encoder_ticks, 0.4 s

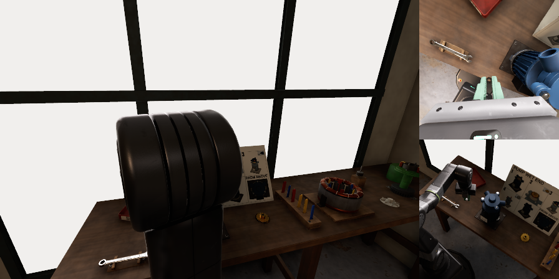R joints -22 10 91 0 79 -16, 427 78 938, 0 0 -100, 62 -79 0, 12. Torso joints 264. Base. Camera -77 -9 1350, 95 -9 -30, -10 -100 0
1796,2159,3081,2045,2951,1868,12,264,0,0,2048

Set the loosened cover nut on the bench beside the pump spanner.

1763,2223,3197,2045,2769,2388,0,264,0,0,2048
